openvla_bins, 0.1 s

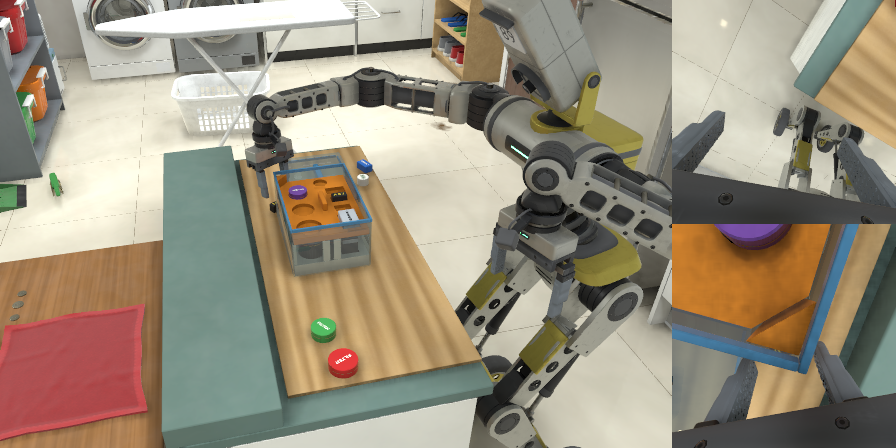R -153 -90 1548, 10 87 49, -75 39 -54, 54. L 293 97 950, 2 83 56, -51 -48 71, 110. Base. Camera 871, -2 -83 -56

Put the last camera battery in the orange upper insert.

128 134 132 128 128 128 126 128 128 128 128 128 128 255 128 128 128
